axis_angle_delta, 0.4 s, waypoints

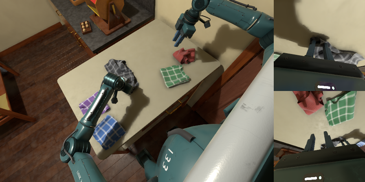R 506 -346 987, 15 27 -95, -87 50 0, 31. L 496 -12 846, 15 -32 -94, 93 38 2, 26. Base. Camera 153 85 1505, 41 -17 -90, -56 -83 -9

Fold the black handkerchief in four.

right position: 0.0 0.0 0.0; rotation: -0.34 0.86 0.38 0.3; gripper: 3.1
left position: -2.0 3.0 -0.2; rotation: 0.07 0.02 -1.00 10.6
base: 0.0 0.0 0.0
